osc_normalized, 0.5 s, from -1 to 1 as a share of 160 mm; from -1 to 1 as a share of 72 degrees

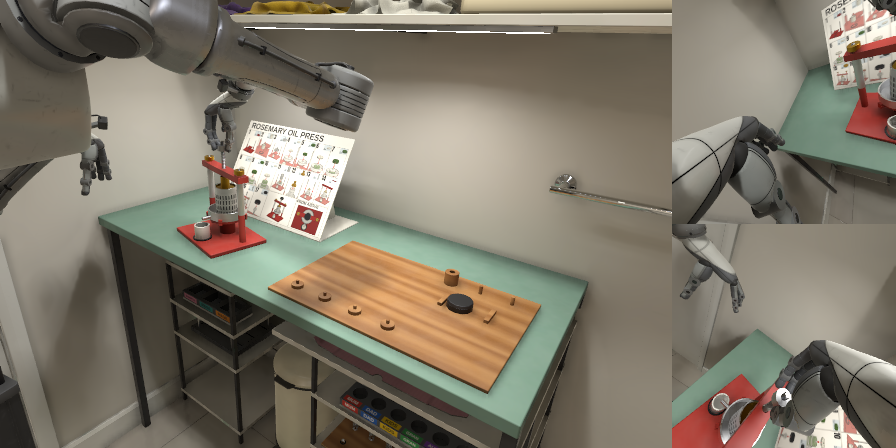R 591 30 1107, 0 -1 -100, 19 98 -1, 25, tips 15 30 134, 25 71 135, 7 71 135, -11 46 60. L 370 237 1032, 0 0 -100, -82 -57 0, 104, tips 9 10 133, 25 -112 135, 6 -113 135, -11 -113 131. Base. Camera -316 -718 1370, 84 38 -38, 43 -90 3

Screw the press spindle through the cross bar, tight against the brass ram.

[0.000, 0.002, -0.016, -0.007, -0.003, -0.366, 0.91, 0.014, 0.135, -0.043, -0.009, -0.070, -0.021, 0.000, -0.065, -0.021, 0.001, -0.007, 0.007, 0.000, -0.001, 0.000, 0.000, 0.000, 0.000, -1.00, 0.000, 0.000, 0.000, 0.000, 0.000, 0.000, 0.000, 0.000, 0.000, 0.000, 0.000, 0.000, 0.000, 0.000, 0.000]
